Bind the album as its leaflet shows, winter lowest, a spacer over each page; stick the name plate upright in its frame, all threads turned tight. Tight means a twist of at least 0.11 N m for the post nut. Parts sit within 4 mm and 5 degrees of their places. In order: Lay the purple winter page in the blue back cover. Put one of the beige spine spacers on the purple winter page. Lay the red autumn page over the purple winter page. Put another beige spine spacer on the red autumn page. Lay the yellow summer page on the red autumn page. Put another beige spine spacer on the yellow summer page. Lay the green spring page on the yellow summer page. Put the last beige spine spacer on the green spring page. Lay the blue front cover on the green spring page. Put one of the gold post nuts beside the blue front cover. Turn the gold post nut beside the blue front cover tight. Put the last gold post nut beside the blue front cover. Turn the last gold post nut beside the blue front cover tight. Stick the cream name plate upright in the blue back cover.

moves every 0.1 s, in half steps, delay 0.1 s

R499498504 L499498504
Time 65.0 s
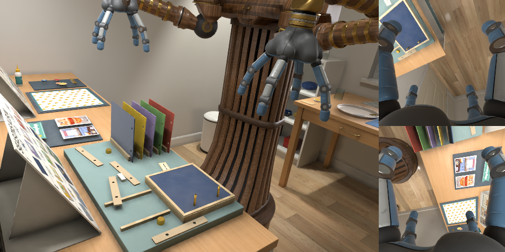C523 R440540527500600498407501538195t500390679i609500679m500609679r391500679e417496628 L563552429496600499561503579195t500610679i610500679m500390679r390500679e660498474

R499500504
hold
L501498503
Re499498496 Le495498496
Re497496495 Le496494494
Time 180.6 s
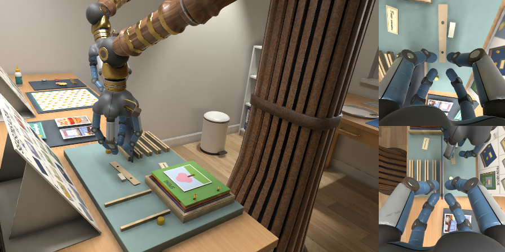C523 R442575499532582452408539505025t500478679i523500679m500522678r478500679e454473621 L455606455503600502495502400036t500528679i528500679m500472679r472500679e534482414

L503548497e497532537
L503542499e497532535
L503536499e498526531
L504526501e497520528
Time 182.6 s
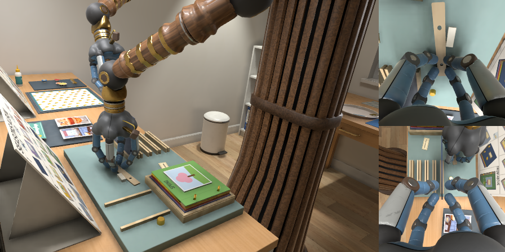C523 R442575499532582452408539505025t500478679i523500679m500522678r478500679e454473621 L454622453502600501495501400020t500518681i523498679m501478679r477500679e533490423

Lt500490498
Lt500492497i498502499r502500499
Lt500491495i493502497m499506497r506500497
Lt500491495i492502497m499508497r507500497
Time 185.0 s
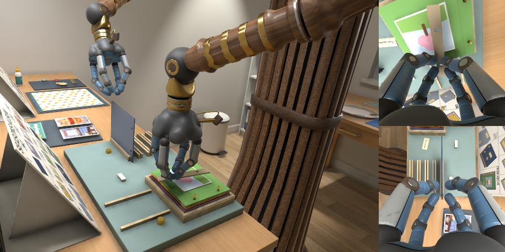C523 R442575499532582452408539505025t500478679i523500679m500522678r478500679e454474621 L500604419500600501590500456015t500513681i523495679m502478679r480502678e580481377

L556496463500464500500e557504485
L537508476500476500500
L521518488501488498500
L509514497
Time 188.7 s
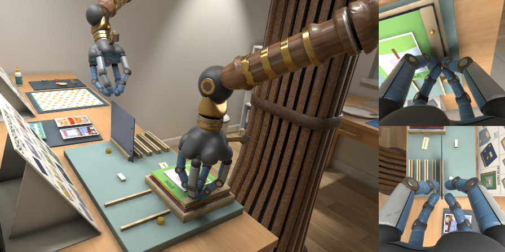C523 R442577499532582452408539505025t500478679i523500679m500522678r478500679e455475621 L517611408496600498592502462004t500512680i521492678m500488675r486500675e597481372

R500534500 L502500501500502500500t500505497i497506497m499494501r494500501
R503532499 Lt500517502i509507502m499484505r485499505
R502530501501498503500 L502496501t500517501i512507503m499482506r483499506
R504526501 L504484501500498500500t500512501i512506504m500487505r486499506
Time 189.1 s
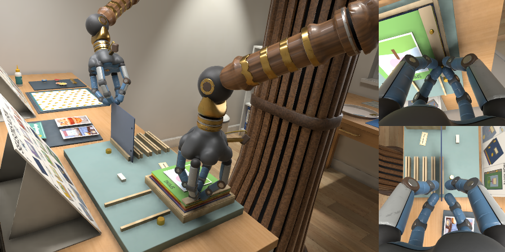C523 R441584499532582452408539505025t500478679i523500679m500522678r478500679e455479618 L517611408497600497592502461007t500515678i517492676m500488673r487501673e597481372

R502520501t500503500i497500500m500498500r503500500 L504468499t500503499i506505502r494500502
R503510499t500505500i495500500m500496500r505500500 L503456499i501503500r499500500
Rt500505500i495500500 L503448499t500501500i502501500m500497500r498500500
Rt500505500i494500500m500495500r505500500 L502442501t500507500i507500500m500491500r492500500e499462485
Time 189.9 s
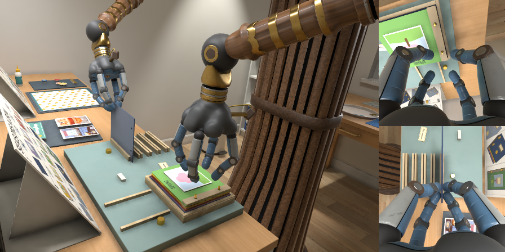C523 R441590498532582453408539504010t500486679i515500680m500516679r485500679e456482616 L517593408496600497592502462061t500541679i540500679m500460679r460500679e599470367

Rt500502499i496499498m500498499r502500499 Lt500517500i519500500m500481500r481500500
Rt500511494i484499491m500486492r514501491 Lt500517500i519500500m500481500r481500500
Rt500520488i472499482m499475482r525501481 Lt500517500i519500500m500481500r481500500
Rt500525483i465499474m499467475r534501474 Lt500518500i519500500m500481500r481500500
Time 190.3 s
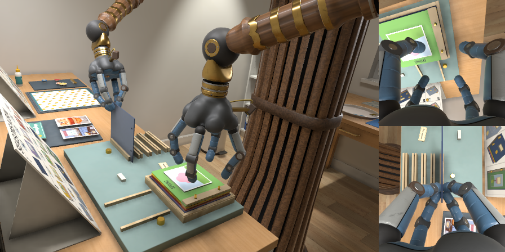C523 R441590498532582453408538505006t500487679i513501679m501513679r488499679e456482616 L517591409497600497592502462105t500563679i562500679m500438679r438500679e600469367

Rt500523484i466498475m499468476r532500475 Lt500518500i519500500m500481500r481500500
Ri467498476r531500476 Lt500518500i519500500m500481500r481500500
Rt500522485 Lt500517500i518500500m500482500r482500500
Lt500517499i518500499m500482499r482500499
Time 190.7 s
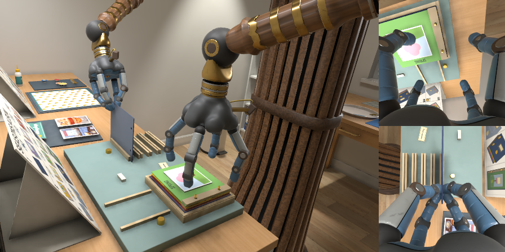C523 R441590498532582453408538504003t500490678i511501678m501512678r489500678e456482616 L517591409497600498592502462151t500586679i585500680m500415679r415500680e600469367

Lt500516499i518500499m500482499r482500499
Lt500512499i514500499m500486499r486500499
Lt500507500i508500500m500492500r492500500
hold
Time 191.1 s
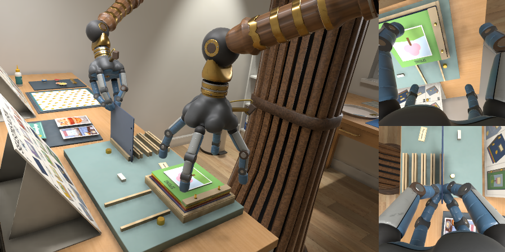C523 R441590498532582453408538504003t500490678i511501678m501512678r489500678e456482616 L517591409497600498592502462194t500606679i608500679m500392678r392500679e600469367

Lt500502500
Lt500501500
R502494501 L502496501499502502500
R502482501i468497476 L499488508496506505500
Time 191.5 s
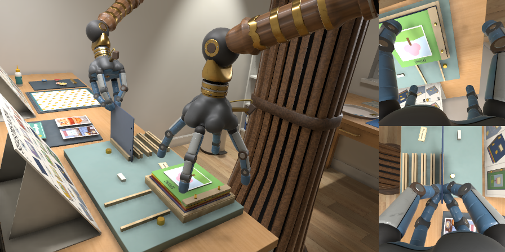C523 R441590498532582453408538504003t500490678i511501678m501512678r489500678e456482616 L517591409497600498592502462195t500610679i610500679m500390679r390500679e600469367

R504468501 L498478518491512510500
R504456501e490474505 L495464530485520514500
R506450502501502498500e488470505 L492452539481528519500
R510442495502502492500e485470500 L490442549476534524500
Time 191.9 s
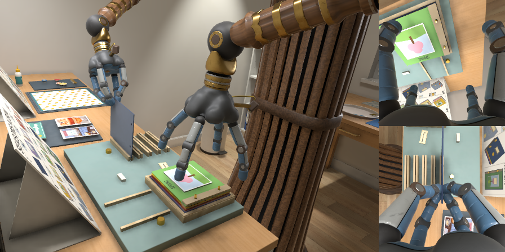C523 R441584498532582453408538505003t500490678i511501678m501512678r489500678e455478618 L516586412489599492588506453195t500610679i610500679m500390679r390500679e600467366

R518440485507504485500e481472488 L489434555472540527500
R528450473512510476500e475480467 L488430557471542531500
R534462465514512469500i468496476m498469477e473490454 L487430559471542531500
R538468460515514467500 L485430558469542530500
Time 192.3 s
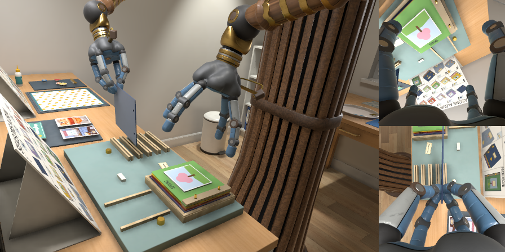C523 R445572496538581456413547511003t500490678i511501678m501512678r489500678e451471616 L512572423466592479569510428195t500610679i610500679m500390679r390500679e597463365

R538468460517514466500 L484434558471540531500
R539468462517514466500 L479446565475536526500
R539468462515514465500 L473462571479530520500e436514522
R537468464515514465500 L463484583487520515500e421536538
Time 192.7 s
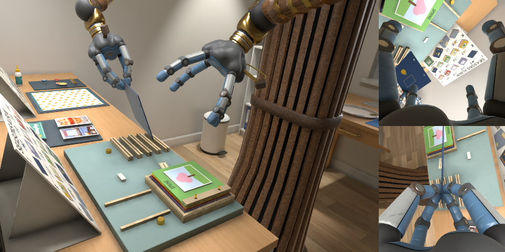C523 R454565487554575461429565527003t500490678i511501678m500512678r489499678e446471606 L507557436441577476542504409195t500610679i610500679m500390679r390500679e589462367

R537470464517514468500 L455506588493510510500e415556550
R534472467514512471500 L453516588496506505500
R530476472512510475500 L457516581497504503500
R523482480509508480500i468495477 L469512564
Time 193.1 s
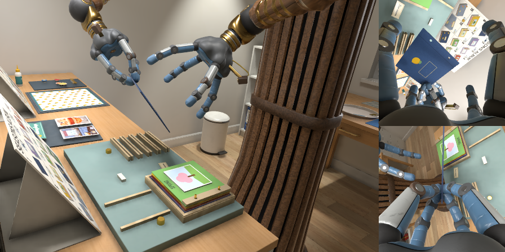C523 R461559479567565463450576542003t500490678i511501678m500512678r489499678e444473598 L497557455432570478532501405195t500610679i610500679m500390679r390500679e572472377

R519488487504504487500 L480508542
R511492493502502494500 L494504519
hold
hold
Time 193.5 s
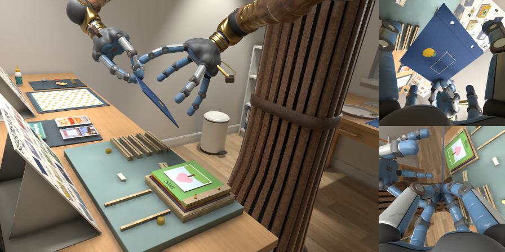C523 R465556476572559463460578548003t500489678i511501678m500512678r489499678e444474594 L491559465432570478531500405195t500610679i610500679m500390679r390500679e564479385

hold
hold
L500500500t500499500i499500500m500501500r501500500
L490510499501500503500
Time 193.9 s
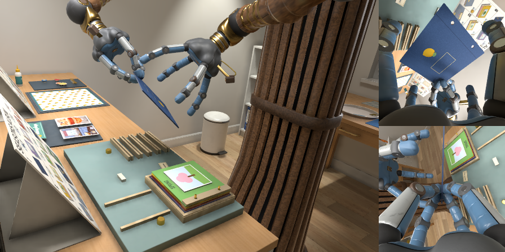C523 R465556476572559463460578548002t500489678i511501678m500512678r489499678e444474594 L491559465432570478531500405195t500610679i610500679m500390679r390500679e564479384

L478520495503500503500t500499500m500501500
L475524494504502501500
Ri468494477 L477524493504502501500e496496499
L483520495
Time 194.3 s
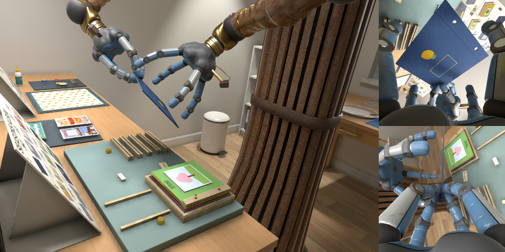C523 R465556476572559463460578548002t500489678i511501678m500512678r489499678e444474594 L487563464431569479531502405195t500609679i609500679m500391679r391500679e564480385

L487514496502500501500
L489512496
L490512497
L496506499
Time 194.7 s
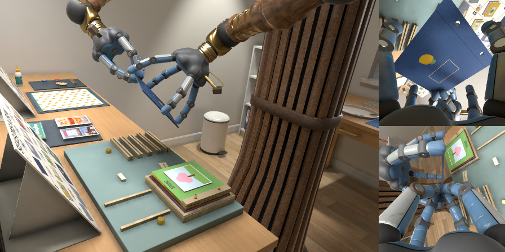C523 R465556476572559463460578548002t500489678i511501678m500511678r489499678e444474594 L482567463431569480531503405195t500609679i609500679m500391679r391500679e563481385

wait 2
Lt500495500i496500500m500505500r504500500
hold
Lt500495500i496500500m500504500r504500500
Ri468493477r531501477 Lt500497500i496500500m500504500r504500500
Lt500497500i496500500m500504500r504500500
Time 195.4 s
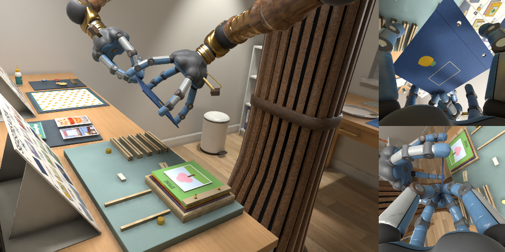C523 R465556476572559463460578548002t500489678i511501678m500511678r489499678e444474594 L482568463431569480531503405187t500603679i604500679m500396679r396500679e563481386

Li496500500m500504500r504500500
Lt500497500i496500500m500499500r503500500
Lt500502500i497500499r503500499
Li497500499r503500499
Li496500500r504500500
Li495500500r505500500
Li495500500r505500500
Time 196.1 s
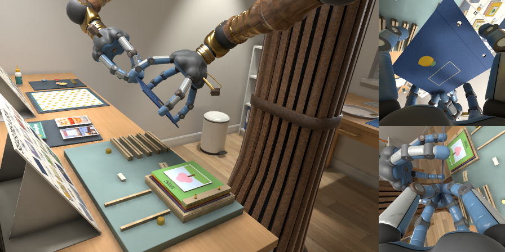C523 R465556476572559463460578548002t500489678i511501678m500511678r489499678e444474594 L482568463431569480531503405186t500603679i597500679m500397679r403500679e563481386

Li495500500r505500500
Li495500500r505500500
Li495500500r505500500
Li495500500r505500500
Li495500500r505500500
Lt500498500i499500500r501500500
L503498499t500492501i494500501m500505501r506500501
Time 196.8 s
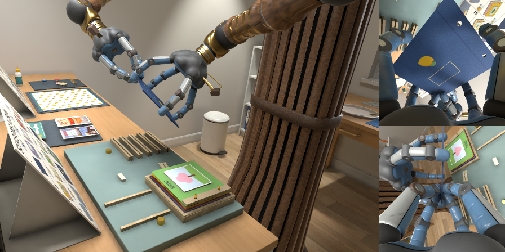C523 R465556476572559463460578548002t500489678i511501678m500511678r489499678e444474594 L482568463431569480531503405186t500603679i587500679m500397679r413500679e563481386

Rt501523484i468492477m497470477 Lt500490501i491500501m500509502r509500501
hold
Lt500494501i491500501
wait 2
Rt500512493i483496490m498484490r517501490
Rt500501500i499500500m500499500r501500500
Rt500499500i501500500m500501500r499500500
Rt500499499i501500499m500501499r499500499
Rt500498499i501499499m499501499r498500499
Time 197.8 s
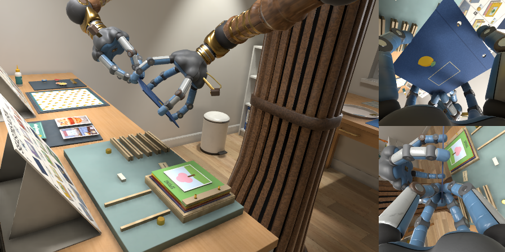C523 R465556476572559463460578548007t500487679i513502679m501514679r487499679e444474594 L482568463431569480531503405180t500599679i587500679m500399679r414500679e563481386

Rt500498499i502499499m499502499r498500499
Rt500491500i509499500m499509500r491501500
Rt500490500i511498500m499511500r490501500
Rt500493501i508499501m500508501r493501501
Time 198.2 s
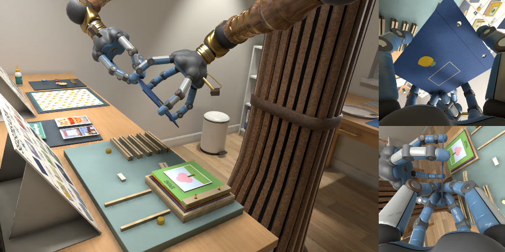C523 R465556476572559463460578548017t500482678i518501678m500518677r483499678e444475594 L482568463431569480531503405180t500599679i587500679m500399679r414500679e563481386

Ri503499500m500502501
Rt500501500m500499501
Rt500501500i499500500
R499494502e496492492
R489488507
R479480512 L508504496501498496500
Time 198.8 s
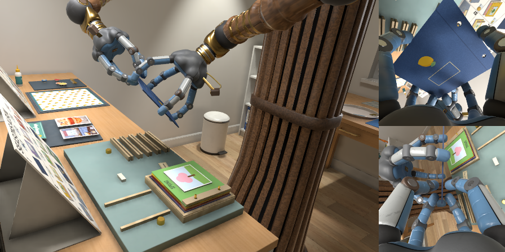C523 R464555476572559463460578548025t500478679i523500679m500523679r478500679e443474594 L482568463431569480531503405180t500599679i587500679m500399679r414500679e563481386

R474474515 L516516488505496491500
R477480512499498502500 L526528477509494484500
R488496505496490505500 L536542465512490475500
R496512499495480509500 L545554458514488469500
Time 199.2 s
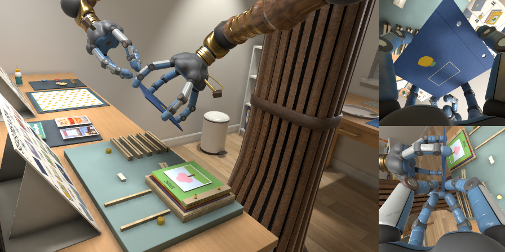C523 R459551479572559463460578547025t500478679i522500679m500522679r478500679e443471596 L484572460436575481534504406180t500599679i587500679m500399679r414500679e565481384

R497522497492472512500 L549560453517488466500e524480476
R494530494488464517500 L549562451518488464500
R489538494486456523500e488498431 L550562449519486462500
R489540496485450527500e488492427 L551562451517486461500
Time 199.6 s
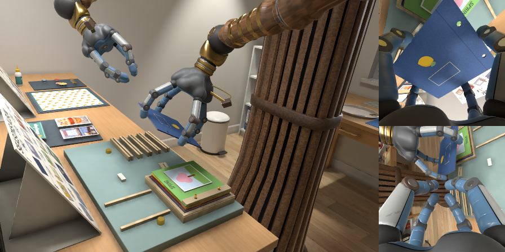C523 R457556479573564474444577532025t500478679i522500679m500522679r478500679e441472588 L495586450458590485544506410180t500599679i587500679m500399679r414500679e572478379

R489542496483446528500e490494427 L551562451517486461500
R489544496483444528500e493496431 L548560455518488464500
R488544498483444528500e495496437 L541554457517488468500
R490544499483444528500e498496447 L532546466512492476500
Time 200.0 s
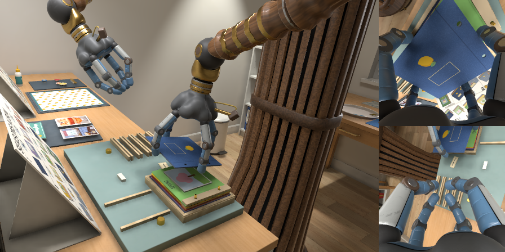C523 R453566479566575493425565495025t500478679i522500679m500522679r478500679e439471574 L506600440486599495554503416180t500599679i587500679m500399679r414500679e574475377

R490544499483446528500e498494453 L521538481507496485500
R488544498482446530500 L511526493502498492500
R488546498482444530500 L504512499
R490544499483444528500
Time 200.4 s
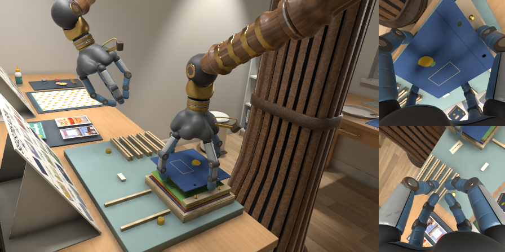C523 R450577479549587506424546454025t500478679i522500679m500522679r478500679e439470566 L511609435499600501558501419180t500599679i587500679m500399679r414500679e574477378

R490544499483446528500e499494477 L502498501
R489544501483446528500e499492485
R489544501481446527500e499496491
R491544501481448527500
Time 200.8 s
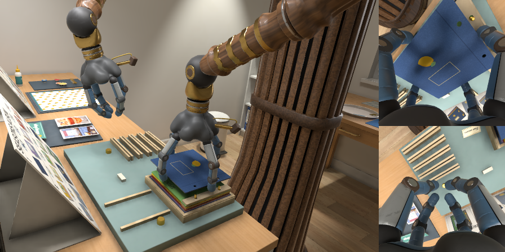C523 R446587479529595510440526424025t500478679i522500679m500522679r478500679e439469562 L511609435499600501558501419180t500599679i587500679m500399679r414500679e574477378

R491538501483452526500
R493534502487460521500
R496530501489470515500
R497532501493480510500
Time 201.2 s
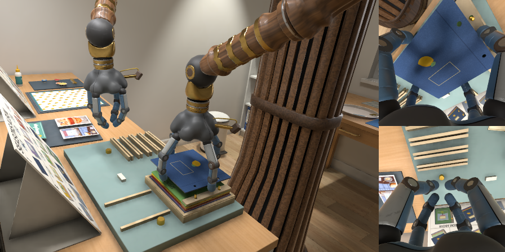C523 R442597478506600504474505404025t500478679i522500679m500522679r478500679e439469563 L511609435499600501558501419180t500599679i587500679m500399679r414500679e574477378

R499534502496490507500e506516487
R501528503499496504500
R502512501
hold
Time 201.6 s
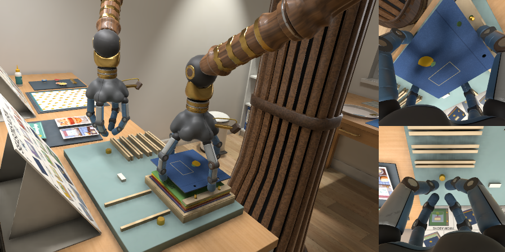C523 R442605478500600500484500401025t500478679i522500679m500522679r478500679e440471562 L511609435499600501558501419180t500599679i587500679m500399679r414500679e574477378

hold
hold
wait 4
L504498489
L506500475
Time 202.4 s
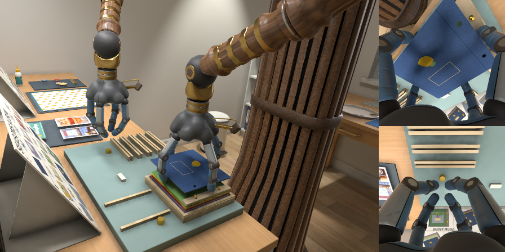C523 R442605478500600500484500401025t500478679i522500679m500522679r478500679e440472562 L511609435499600501558501419180t500599679i587500679m500399679r414500679e574477378

L505500470
R502498501 L504500476
L502504486
L503506497
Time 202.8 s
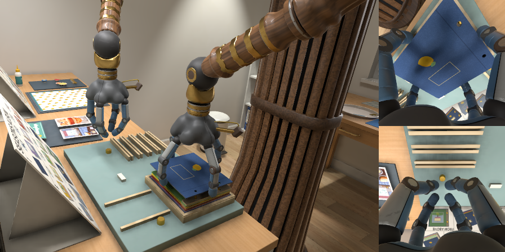C523 R442605478500600500484500401025t500478679i522500679m500522679r478500679e440472562 L512610430499600501558501419180t500599679i587500679m500399679r414500679e576476376

L502508501
L502508501
L501508503
L501508503
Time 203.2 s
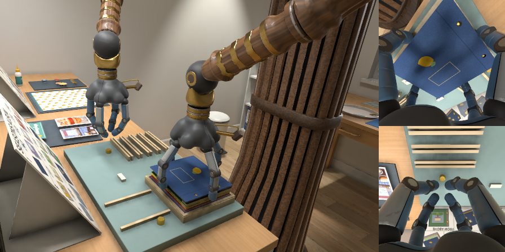C523 R441605478500600500484500401025t500478679i522500679m500522679r478500679e440472562 L512612429499600501558501419180t500599679i587500679m500399679r414500679e576477376

L501508503
L502506501
hold
hold
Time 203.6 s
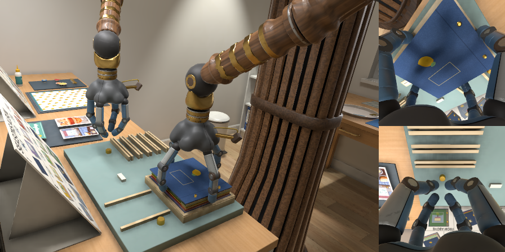C523 R442605478500600500484500401025t500478679i522500679m500522679r478500679e440472562 L512614429499600500558501419180t500599679i586500679m500399679r414500679e576478377

hold
L504496501
L503494503503500503500t500493501i492499500r508499500
hold
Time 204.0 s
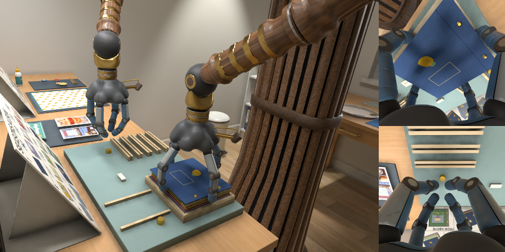C523 R441605478500600500484500401025t500478679i522500679m500522679r478500679e440472562 L512613429500600500558500419180t500599679i586500679m500399679r414500679e576478377

hold
L502500501
L502504501
hold
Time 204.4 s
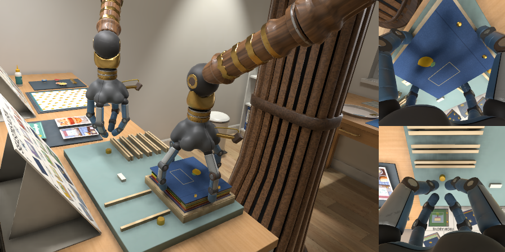C523 R442605478500600500484500401025t500478679i522500679m500522679r478500679e440472562 L512613429498600502558502419180t500598679i586499679m500398679r414499679e577478377

hold
hold
R502518501t500498500i502500500m500502500r498500500 Lt500497501i496500501m500504501r504500501
R503538499 Lt500500499i499500500m500500501r500500501
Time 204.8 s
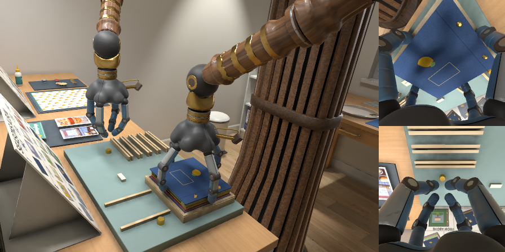C523 R441605478500600500484500401025t500478679i522500679m500522679r478500679e440472562 L512614429499600501558502419180t500598679i586499679m500398679r414499679e577479377

R504548499 Lt500501500i501500500m500499500r499500500
R503548499497500501500 L502498501t500502500i502500500m500499500r499500500
R503544499e516530482 Lt500502501i502500500m500498500r498500500
R504536501e513522479 L502496501t500503500i503500500m500497500r497500500
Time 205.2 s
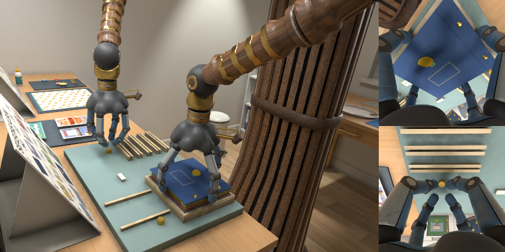C523 R442615478500600500484500401029t500476679i524500679m500524679r476500679e443479560 L512614429498600501558502419184t500600678i588499679m500396679r412499679e577479377

R502526501e511520485 L502490501t500506500i512500500m500495500r488500500
R501520503 L502484501t500509500i520501500m500496500r480501500
L505470497i518501500r482501500
R502500501t500503500i498500500m500498500r502500500 L509456490497498501500t500503500m500499500e507468483
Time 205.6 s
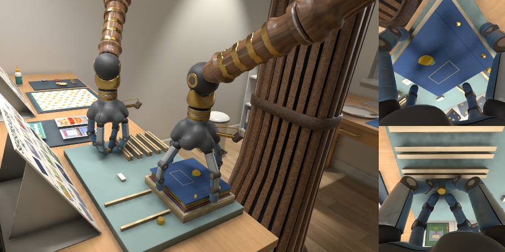C523 R442622478500600500484500401029t500476679i524500679m500524679r476500679e445483557 L512612429498600501558502419195t500607679i600499679m500391679r400499679e578477376

Rt500505500i496500500m500495500r504500500 L524452464492494504500e528460473
R502500501r505500500 L541456438489490509500e557462466
Rt500506500i495500500m500495500r505500500 L553458420486488510500e575462463
Rt500506499i495500500m500495500r505500500 L557458415484486512500e580462467
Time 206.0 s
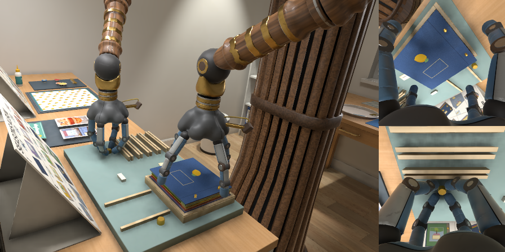C523 R442622478500600500484500401023t500478679i521500679m500521679r479500679e445483557 L517602421494600496562500421195t500610679i610500679m500390679r390500679e585470370

Rt500506500i495500500m500495500r505500500 L557460415484486512500
Rt500507499i495500500m500494500r505500500 L555458415484486512500
Rt500503498i497500498m500497498r504500498 L555458415484488512500
Rt500505497i494500496m500493496r507500496 L554458417484488510500
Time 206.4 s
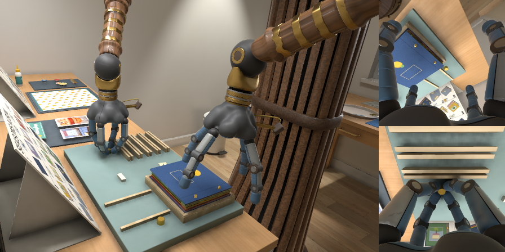C523 R442622478500600500484500401016t500482680i518500680m500518680r482500680e445483557 L527594404487598485569498427195t500610679i610500679m500390679r390500679e605461364

Rt500505496 L552458416484486510500e578464492
R500500500m500494496r505500496 L554458417484486512500e579464496
R500490500r505500497 L554458417482486511500
R502476501500498500500 L554458417482486511500
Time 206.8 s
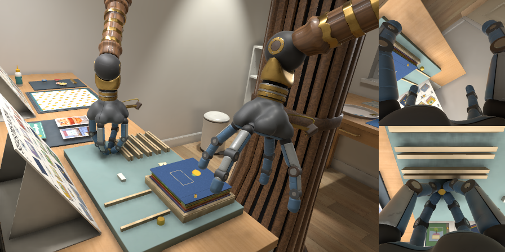C523 R442622478500600500484500401015t500483679i518500679m500517679r483500679e445483557 L540584382480594471577496436195t500610679i610500679m500390679r390500679e625453362

R501464503500496500500 L553460420484486512500e607504520
R501458503500494500500 L549462425486488512500e605510525
R503442503500486500500 L539470443487490508500
R506428496500474500500e479448500 L524478464490494505500
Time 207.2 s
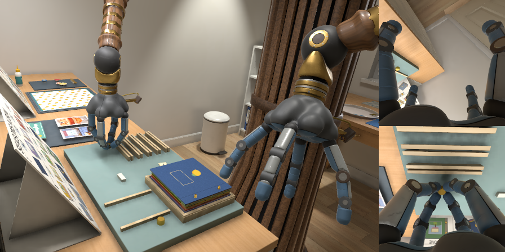C523 R442615478500600500487500401015t500483679i517500679m500517678r483500679e443479559 L551575363476588458583496444195t500610679i610500679m500390679r390500679e647451365

R524438478501462498500e485454476 L509490484
R548460456501454498500e495470450 L501496496
R568480440500448500500e506488430
R574492431500444500500e514498418
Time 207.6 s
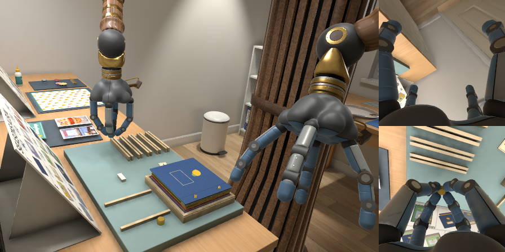C523 R447603473500600500514500401015t500483679i517500679m500517678r483500679e439469556 L554572358475585454584496447195t500610679i610500679m500390679r390500679e652450366

R580496429500444500500e520502412 L503498503
R581496431500444500500e524502411
R579496431500444500500e530504413
R577496430500444500500e534504414
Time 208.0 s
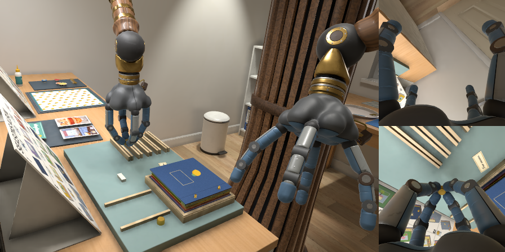C523 R464602456500600500554500416015t500483679i517500679m500517678r483500679e443468537 L554572358476585454585496447195t500610679i610500679m500390679r390500679e652450366

R578496433500444500500e538504415
R578496433498444499500e541504417
R577496430498444499500e548506417
R578496428498444499500e552506418
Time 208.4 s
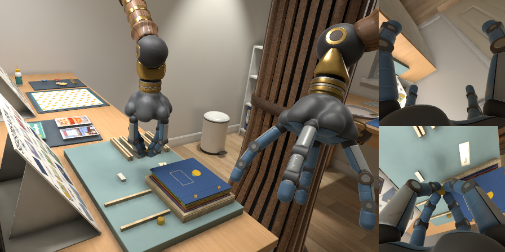C523 R479601443500600500581501442015t500483679i517500679m500517678r483500679e451468519 L554572358476585454585496447195t500610679i610500679m500390679r390500679e652450366

R579496431500444500500e557508420
R578494433500444500500e560508425
R576494432498444499500t500504498i494501497m499495498r506499497e562508430
R574496431498446499500e568510432
